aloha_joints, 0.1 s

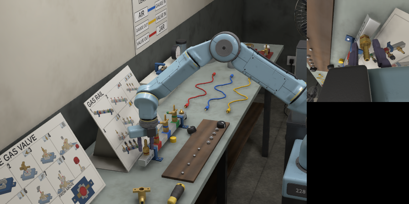R joints 89 51 17 82 -33 58 -120, 166 -593 76, 0 0 -100, 59 -80 0, 32. Torso joints 530. Base. Camera 1588 69 925, -84 -38 -39, -39 92 -5
[1.561, 0.888, 0.290, 1.428, -0.572, 1.018, -2.086, 0.44, 0.530, 0.000, 0.000, 0.000]

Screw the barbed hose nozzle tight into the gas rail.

[1.620, 0.912, 0.388, 1.406, -0.680, 1.052, -2.501, 0.44, 0.530, 0.000, 0.000, 0.000]
